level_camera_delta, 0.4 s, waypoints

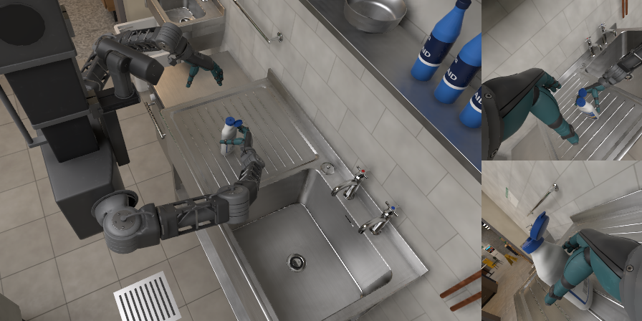R 51 1269 1052, -75 34 57, 60 0 80, 96, tips 15 -12 123, 21 106 124, 4 106 125, -13 107 122. L -62 990 1057, 5 100 -3, -99 4 -16, 96, tips 15 12 123, 21 -106 124, 4 -106 125, -13 -107 122. Camera 2288, 6 81 58, 100 -7 0

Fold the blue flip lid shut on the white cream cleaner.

R501499501500500499494t500507501i500491501m500493500r500493500 L500500500
